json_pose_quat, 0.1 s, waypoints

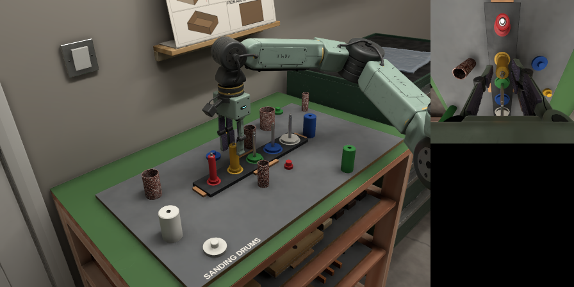R 685 166 100, 0 0 -100, 100 -1 0, 36. Base. Camera 44 733 579, 69 -54 -48, -65 -76 -7
{"arm": {"position": [0.685, 0.166, 0.100], "rotation": [0.000, 0.709, 0.705, 0.001], "gripper": 0.036}, "base": [0.000, 0.000, 0.000]}

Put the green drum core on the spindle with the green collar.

{"arm": {"position": [0.674, 0.154, 0.142], "rotation": [0.000, 0.710, 0.704, -0.002], "gripper": 0.046}}
